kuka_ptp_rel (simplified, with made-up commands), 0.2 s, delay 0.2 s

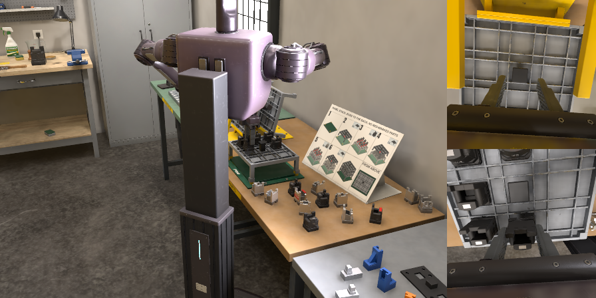R joints 85 1 -111 95 -70 -8 45, 353 59 153, 0 0 -100, -65 -76 0, 43. L joints 75 62 -120 77 13 20 80, 629 304 185, 66 -57 -49, 65 76 0, 50. Torso joints 924. Base. Camera -1256 -723 906, 79 45 -41, 49 -87 -2

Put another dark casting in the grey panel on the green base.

R: PTP_REL {A1 -0.85, A2 -0.38, A3 -0.74, A4 -1.18, A5 0.67, A6 -0.34, A7 -0.71}
R: GRIP(59.5)
